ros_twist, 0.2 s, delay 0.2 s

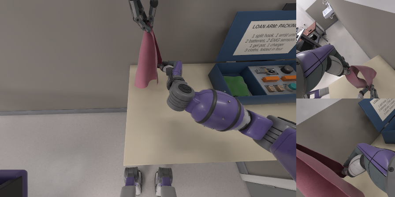R 544 -61 926, 71 59 -38, 64 -77 0, 0, tips 12 38 125, 18 49 125, 4 47 124, -13 47 122. L 523 0 1106, 1 -14 -99, 4 -99 14, 0, tips 16 -41 126, 23 -51 126, 5 -49 126, -13 -47 122. Base. Head 0 60. Camera 156 0 1286, 50 0 -87, 0 -100 0

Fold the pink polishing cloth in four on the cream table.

right_twist: {linear: {x: 0.000, y: 0.000, z: 0.000}, angular: {x: 0.00, y: 0.00, z: 0.00}}
right_gripper: {position: 0.000}
right_thumb: {thumb_x: 0.000, thumb_y: 0.000, thumb_z: 0.000}
right_index: {index_x: 0.000, index_y: 0.000, index_z: 0.000}
right_middle: {middle_x: 0.000, middle_y: 0.000, middle_z: 0.000}
right_ring: {ring_x: 0.000, ring_y: 0.000, ring_z: 0.000}
left_twist: {linear: {x: 0.000, y: 0.000, z: 0.000}, angular: {x: 0.00, y: 0.00, z: 0.00}}
left_gripper: {position: 0.000}
left_thumb: {thumb_x: 0.000, thumb_y: 0.000, thumb_z: 0.000}
left_index: {index_x: 0.000, index_y: 0.000, index_z: 0.000}
left_middle: {middle_x: 0.000, middle_y: 0.000, middle_z: 0.000}
left_ring: {ring_x: 0.000, ring_y: 0.000, ring_z: 0.000}
cmd_vel: {linear: {x: 0.000, y: 0.000}, angular: {z: 0.00}}
head: {pan: 0.00, tilt: 0.00}
